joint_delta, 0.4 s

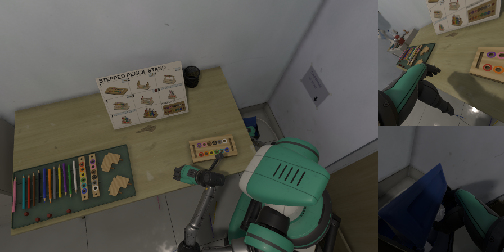R joints 32 17 14 52 -26 -79 134, 360 -554 244, 1 -20 -98, -76 -64 13, 45, tips 16 16 124, 24 78 125, 6 75 125, -11 43 56, -22 42 51. L joints 110 36 -50 124 62 -115 68, 534 90 847, 0 0 -100, -100 0 0, 96, tips 15 12 123, 21 -106 124, 4 -106 125, -12 -107 122, -28 -104 102. Torso joints 15. Base. Camera 419 346 1937, 19 -39 -90, -89 -45 1

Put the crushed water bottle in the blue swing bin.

R510501496477497511505486t499511498i499493499m500496499r500500500l500500500 B500500500
